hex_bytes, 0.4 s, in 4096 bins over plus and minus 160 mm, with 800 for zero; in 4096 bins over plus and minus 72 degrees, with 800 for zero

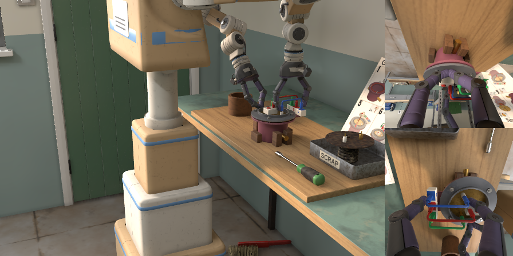R 318 452 1478, 0 100 0, -93 0 -36, 80, tips 0 -51 146, 0 45 146. L 223 469 1532, 36 82 -45, 79 -1 62, 0, tips 0 6 144, 0 -4 145. Base. Camera 591, 0 34 94, 100 1 0

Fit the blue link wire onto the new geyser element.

80080080D8008008007C88007E57FF800826805800800800800800800FF9800800800800800800800800800
